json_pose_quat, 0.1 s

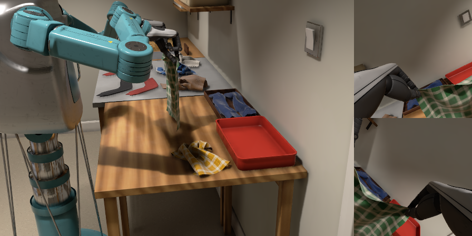R 487 -86 298, 38 -1 -93, 93 0 38, 0, tips 15 39 126, 17 51 126, 6 45 63. L 488 134 297, 37 -24 -90, -93 -10 -36, 0, tips 16 -40 125, 17 -51 126, 6 -45 63. Base. Camera 228 -1392 603, 18 91 -37, 98 -20 -3
{"right": {"position": [0.487, -0.086, 0.298], "rotation": [0.138, 0.696, 0.692, 0.132], "gripper": 0.000, "thumb": [0.015, 0.039, 0.126], "index": [0.017, 0.051, 0.126], "middle": [0.006, 0.045, 0.063]}, "left": {"position": [0.488, 0.134, 0.297], "rotation": [0.043, -0.706, 0.671, -0.224], "gripper": 0.000, "thumb": [0.016, -0.040, 0.125], "index": [0.017, -0.051, 0.126], "middle": [0.006, -0.045, 0.063]}, "base": [0.000, 0.000, 0.000]}

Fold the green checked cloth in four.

{"right": {"thumb": [0.016, 0.054, 0.120], "index": [0.018, 0.039, 0.121]}, "left": {"thumb": [0.016, -0.054, 0.120], "index": [0.019, -0.038, 0.120]}, "base": [-0.004, 0.000, 0.000]}
